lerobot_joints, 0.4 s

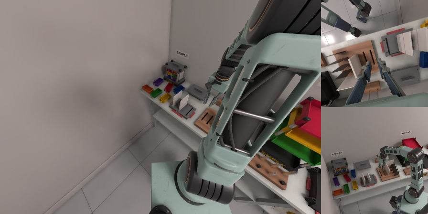R joints 18 16 -9 113 3 51 19, 414 -188 153, 0 0 -100, 74 68 0, 24. Torso joints 338. Base. Camera -4 131 647, 63 -3 -78, -6 -100 0
{"j1.pos": 18.5, "j2.pos": 16.4, "j3.pos": -8.8, "j4.pos": 112.9, "j5.pos": 3.2, "j6.pos": 50.8, "j7.pos": 18.5, "grip.pos": 17, "t1.pos": 338.4, "forward.pos": 0.0, "left.pos": 0.0, "turn_left.pos": 0.0}

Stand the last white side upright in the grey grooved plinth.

{"j1.pos": 27.5, "j2.pos": 15.2, "j3.pos": -12.5, "j4.pos": 114.5, "j5.pos": 3.8, "j6.pos": 50.6, "j7.pos": 5.5, "grip.pos": 17, "t1.pos": 338.4, "forward.pos": 0.1, "left.pos": 0.0, "turn_left.pos": 0.0}
